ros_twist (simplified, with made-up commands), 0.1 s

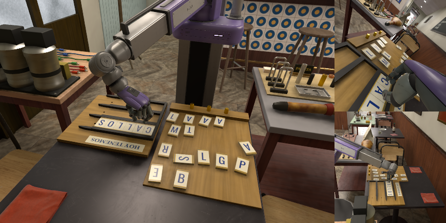R 639 -95 75, 1 0 -100, -8 100 0, 24, tips 15 28 122, 23 67 123, 6 67 123, -8 31 78, -18 32 70. Base. Camera 1223 161 545, -80 -21 -57, -28 96 3

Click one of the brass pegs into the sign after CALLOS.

twist: {linear: {x: -0.033, y: 0.029, z: 0.011}, angular: {x: -0.01, y: 0.01, z: 0.13}}
gripper: {position: 0.024}
thumb: {thumb_x: 0.000, thumb_y: 0.000, thumb_z: 0.000}
index: {index_x: 0.000, index_y: 0.000, index_z: 0.000}
middle: {middle_x: 0.000, middle_y: 0.000, middle_z: 0.000}
ring: {ring_x: 0.000, ring_y: 0.000, ring_z: 0.000}
little: {little_x: 0.000, little_y: 0.000, little_z: 0.000}
cmd_vel: {linear: {x: 0.000, y: 0.000}, angular: {z: 0.00}}
